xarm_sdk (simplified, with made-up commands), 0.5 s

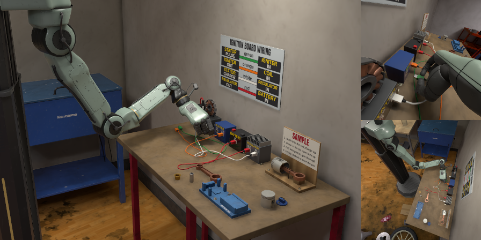R 665 164 31, 37 7 -92, 27 -96 4, 0, tips 22 43 128, 24 70 130, 8 54 76, -13 51 67. Base. Camera 217 -1505 734, 18 92 -35, 98 -19 0
arm.set_servo_cartesian([664.5, 164.5, 31.3, 177.8, -22.3, 16.8])
arm.set_gripper_position(3)
arm.move_thumb(22.5, 42.9, 127.9)
arm.move_index(24.4, 70.4, 129.9)
arm.move_middle(8.0, 54.2, 75.8)
arm.move_ring(-13.5, 51.4, 67.1)
base.move(0.0, 0.0, 0.0)

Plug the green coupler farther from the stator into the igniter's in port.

arm.set_servo_cartesian([668.8, 164.5, 29.8, 178.0, -21.6, 17.8])
arm.set_gripper_position(0)
arm.move_thumb(25.0, 61.9, 117.3)
arm.move_index(28.4, 51.5, 117.8)
arm.move_middle(8.1, 53.4, 76.5)
arm.move_ring(-13.4, 50.6, 67.5)
base.move(0.1, 0.0, 0.0)
